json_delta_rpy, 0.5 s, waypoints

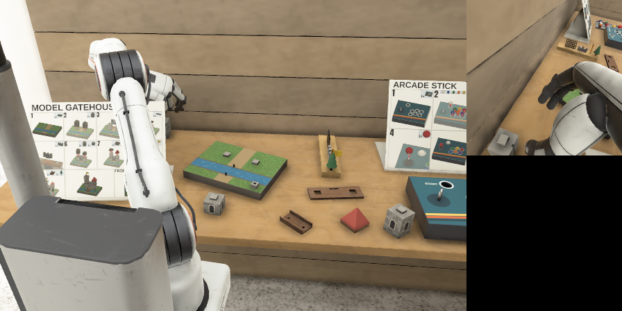R 760 258 163, 43 6 -90, 15 -99 0, 72, tips 21 20 177, 34 113 178, 9 113 178, -14 57 94, -30 55 85. Base. Camera -517 -275 794, 83 18 -53, 21 -98 -1

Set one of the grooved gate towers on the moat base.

{"arm": {"position": {"x": 0.1, "y": 0.1, "z": -0.2}, "thumb": {"thumb_x": 0.0, "thumb_y": 0.1, "thumb_z": 0.0}, "ring": {"ring_x": -0.1, "ring_y": -0.1, "ring_z": -0.1}, "little": {"little_x": 0.5, "little_y": 0.0, "little_z": 0.1}}, "base": {"forward": 3.9, "left": 76.2, "turn_left": 0.0}}
